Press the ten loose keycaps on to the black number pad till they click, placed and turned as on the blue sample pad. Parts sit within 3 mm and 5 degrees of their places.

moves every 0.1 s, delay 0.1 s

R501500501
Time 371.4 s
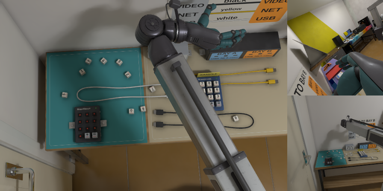C574 R561736376572528564567496426093t515490622i521603619m504605623r487605619l472601598e518730342

Rm500499500
Ri498500500m500485501r500493502l500498501
Ri496500500m500461494r500464501l501481507
Ri495500500m501443477r501442485l504457503
Rm502450466r503440464l509440482
Rm502472471r504463462l509453467
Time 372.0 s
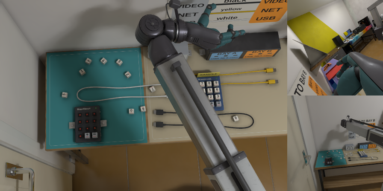C574 R561736376572528564567496426070t515490622i516603619m505547603r489546606l475557601e518730342

Rm501490485r503485473
Rm501497494r501497492l502495488
Rr500499497l502499498
Rr500500498l501499497 B503504500
Rl501499497 B512514500
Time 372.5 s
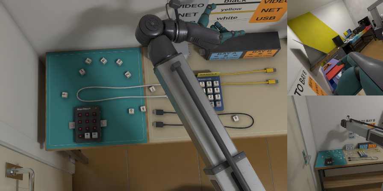C574 R560736376572528564567496426065t515490622i516603619m507536587r491532581l481533573e517730342

B521525500
Rr500500498l501500499 B526531500
B525530500
B518522500
B509510500
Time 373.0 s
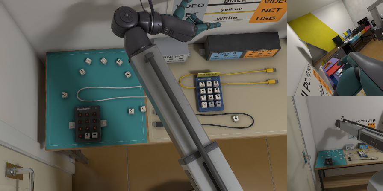C574 R541737383572528563567495426065t515490622i516603619m507536587r491532579l482532571e500730349

hold
hold
hold
hold
hold
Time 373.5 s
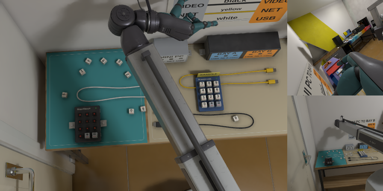C574 R542736383572528564567496426065t515490622i516603619m507536587r491532579l482532571e499730349

hold
hold
R501500504502495499500t500504500i500497501
R500499507504490499500t500507500i499494502
R500498507506487498500t500510500i499491502
R499497507508485496500t500510500i499490502
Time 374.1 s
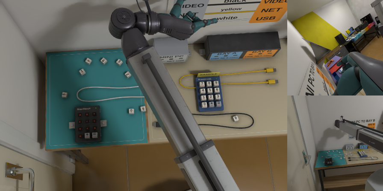C574 R541736385566524571574498433057t515495622i515599620m507536587r491532579l482532571e501731345

R498496505509484496500t500511500i500491502
R497494503510484496500t500511500
R496493501510484495500t500510500i500495501
R495492499510484495500t500507500i500493501
R493492497510485496500t500506500i500490501
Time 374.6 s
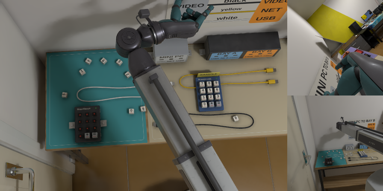C574 R539732388542505590591500458035t515511622i515587623m507536587r491532579l482532571e506736331

R492492496510484496500t500504500i500489500
R490492495510484496500t500504500i500491500
R488492494509484496500t500505500i500493500
R487492492509484496500t500506500i500494500
R486493491509484496500t500507500i500494500
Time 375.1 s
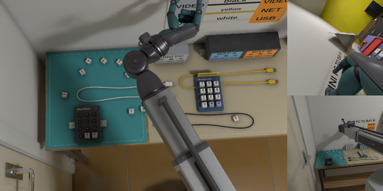C574 R532727385513485598599498486020t515519622i515573623m507536587r491532579l482532571e511740318

R484494489508483496500t500507500
R482495488507482496500t500507498i501488498m500500499r500499498l501500499
R481497487506482496500t500500499i500499500m499500500r500500499l501500500
R480498486505482496500t500499500
R478500485504482496500t500500501i499506501l500500501
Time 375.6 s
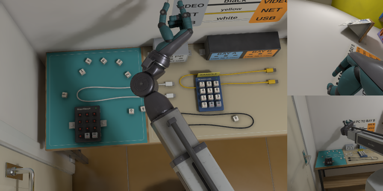C574 R519723377476471593597489522010t515526621i515565623m506536587r491532578l482532570e517745305

R477502485503482496500
R475504487502482495500i500501500
R473506488501481495500
R471509488500481495500
R471512488498482495500
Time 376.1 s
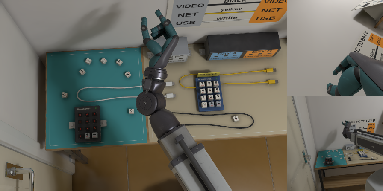C574 R502726369444471578583480553010t515527622i515568623m506536587r491532578l482532571e521749296

R471516488496482495500
R471519488495482495500
R472522488494483494500
R473525488493484493500
R474529488491484493500
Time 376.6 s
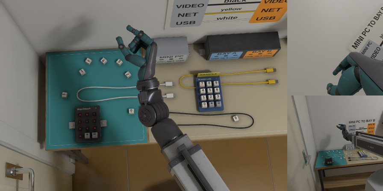C574 R486736362421483559562479576010t515527622i515568623m506536587r491532578l482532571e522752291

R476532489489485493500
R479534489488487492500
R482537489487489491500
R486539489486491490500
R489541490485492490500
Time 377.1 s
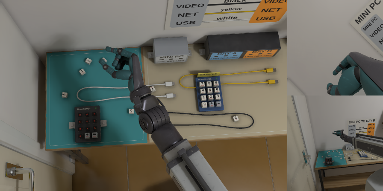C574 R473758353408509538537493592010t515527622i515568623m506536587r491532578l482532571e523757288

R492543492485494489500
R496544494485497489500
R501544495484500488500
R505542497485502487500
R509541498486503487500
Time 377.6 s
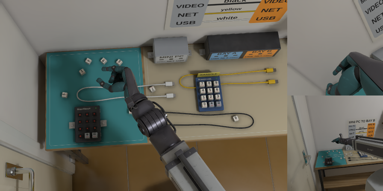C574 R471781349410534528533512594010t515527622i515568623m506536587r491532578l482532571e521761288

R513541499487505487500
R518538500488508487500
R522534500489510487500
R526531500491511487500
R528527499493512488500
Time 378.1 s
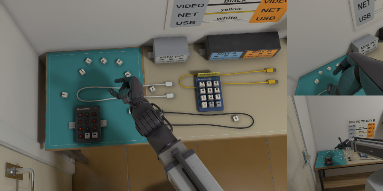C574 R481803348425560528550523584010t515527622i515568623m506536587r491532578l482532571e520766289

R531522499495514488500
R534517499497515487500
R536513498499515488500
R536509497500515489500
R535504497502515489500
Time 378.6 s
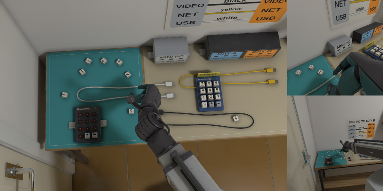C574 R500814347449576541574514566010t515527622i515568623m506536587r491532578l482532571e521769286

R532500497503514491500
R526499498503511493500
R519498499503508495500
R510499500502504497500
R502500500
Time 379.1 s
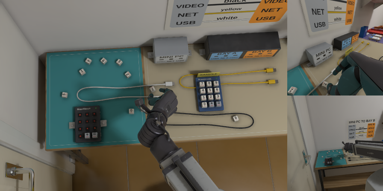C574 R515814346469579553587501549010t515527622i515568623m506536587r491532578l482532571e522771283

hold
hold
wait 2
R501501502
hold
hold
